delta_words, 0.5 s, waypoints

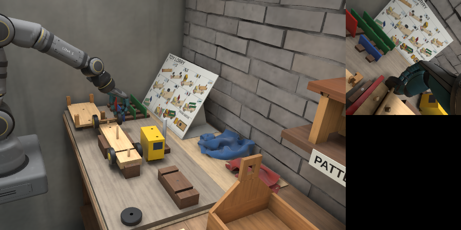R -188 464 1035, -5 100 -3, 89 6 46, 11, tips 14 27 104, 18 51 105, 4 51 105. Camera 576, 2 41 91, 100 -6 0

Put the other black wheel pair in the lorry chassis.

R down 13 close 11t501514496i499493498m499497499
